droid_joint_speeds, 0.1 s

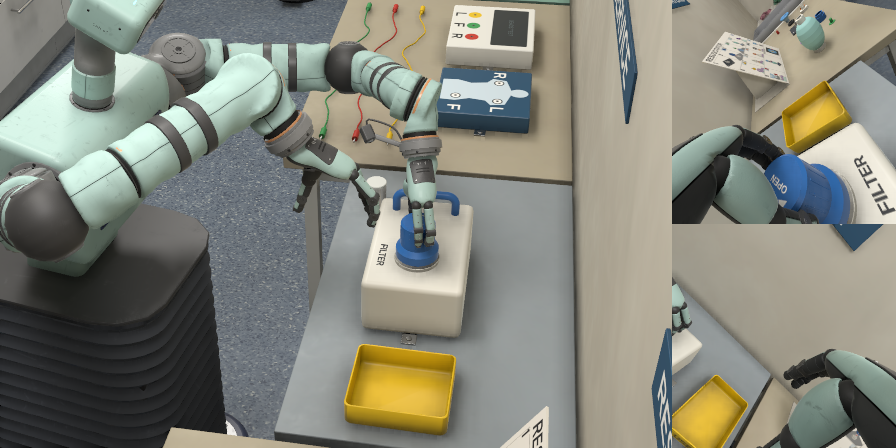R joints 132 74 -83 104 -116 95 -153, 540 -163 335, 0 0 -100, 100 9 0, 81, tips 13 -10 103, 18 89 104, 3 90 105. L joints 89 47 -51 86 112 -83 17, 597 57 158, 0 1 -100, -46 89 1, 47, tips 13 -9 105, 18 -69 105, 3 -69 105. Torso joints 158. Base. Camera 896 -1144 1091, -27 75 -60, 95 33 -2

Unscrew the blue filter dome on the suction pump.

[0.00, 0.00, 0.00, -0.01, 0.00, 0.00, -0.01, 0.00, 0.000, 0.000, 0.000, 0.000, 0.000, 0.000, 0.000, 0.000, 0.000, 0.40, 0.14, -0.65, 0.63, -1.15, -0.25, 3.04, 0.60, 0.000, 0.041, 0.010, -0.001, -0.026, 0.000, 0.003, -0.011, 0.001, -0.002, 0.000, 0.000, 0.00]
